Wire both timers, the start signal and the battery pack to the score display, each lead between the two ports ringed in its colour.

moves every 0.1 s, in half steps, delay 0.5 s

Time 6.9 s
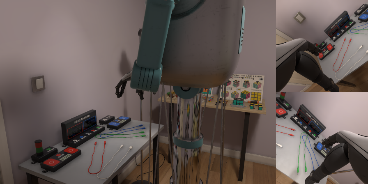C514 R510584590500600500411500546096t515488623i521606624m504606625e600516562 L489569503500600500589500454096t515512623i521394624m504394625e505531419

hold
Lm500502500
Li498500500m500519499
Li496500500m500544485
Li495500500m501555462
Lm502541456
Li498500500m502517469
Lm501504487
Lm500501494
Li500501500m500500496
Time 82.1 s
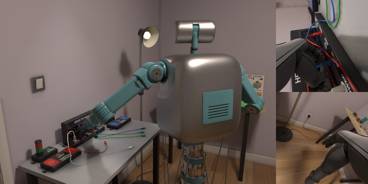C514 R625670650500600500462500593096t515488623i521606624m504606625e674602570 L402654591426564520478506403001t517466607i518444609m506455563e459590500

L500518500
L500518500500500500500
L500522500
L500524500
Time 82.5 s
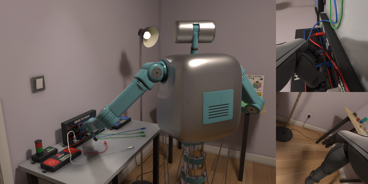C514 R625670650500600500462500593096t515488623i521606624m504606625e674602570 L402655591427563526478515404001t516466607i518443609m506455563e463594500

L498524501
L498526501
hold
hold
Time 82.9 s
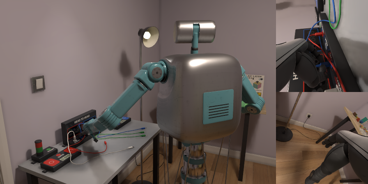C514 R625670649500600500462500593096t515488623i521606624m504606625e674602570 L402655591426562527478516404001t515465607i518443609m506455563e464595501

hold
L499516505484500500500t507478486i505522483m500499500
L499508505470500504500t506482489i504519486
L498502504468500505500t505486492i503515489
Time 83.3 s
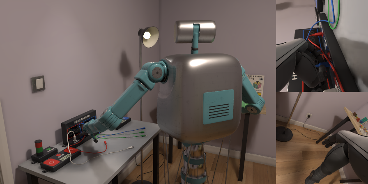C514 R625670649500600500462500593096t515488623i521606624m504606625e674602570 L402656590426562527478516404001t514465606i518443609m506455563e464596501

L499498503474500507500t504488493i502513491
L499498503484500505500t504488494i502513492
Li501512493
L500500500t502489495i500511494
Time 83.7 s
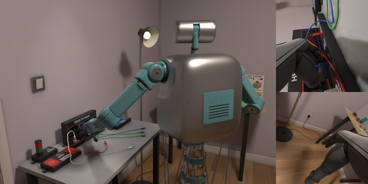C514 R625670649500600500462500593096t515488623i521606624m504606625e674602570 L402656591425563520478505403001t514465606i519443609m506455563e459591502

Li502510494
Lt501490495
hold
Lt501491496i501508495m500501501
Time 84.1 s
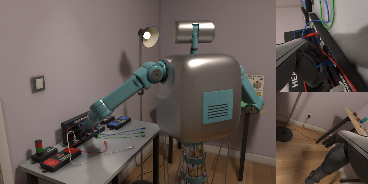C514 R625670650500600500462500593096t515488623i521606624m504606625e674602570 L402656591423563512478493403002t517466607i519444609m506455563e454585504

Lt501496498i500502497m500501505
Lt501502500i500495499m500502508
Lt500504501i499492499m500501506
Lt500505501i499492500
Lt500503499i499496500m500500502
